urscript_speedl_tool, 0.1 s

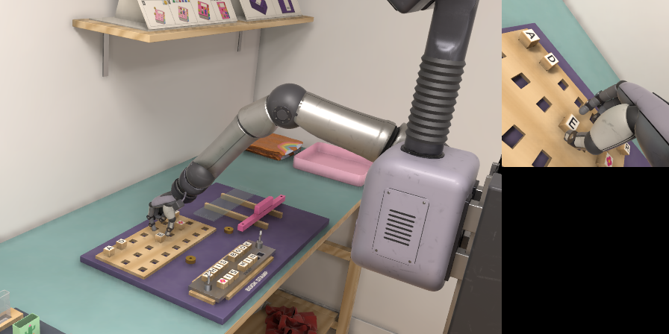R -153 666 1243, 0 100 0, -88 0 48, 16, tips 12 19 104, 13 60 105, 5 36 62, -8 34 55. Base. Camera 726, 4 36 93, 99 -11 0

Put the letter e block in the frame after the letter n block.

speedl(in_tool([0.000, 0.000, 0.000, 0.00, 0.00, 0.00]), a=5)
rq_move(203)
set_thumb([0.000, 0.000, 0.000])
set_index([0.000, 0.000, 0.000])
set_middle([0.000, 0.000, 0.000])
set_ring([0.000, 0.000, 0.000])
set_base([0.000, 0.000, 0.00])
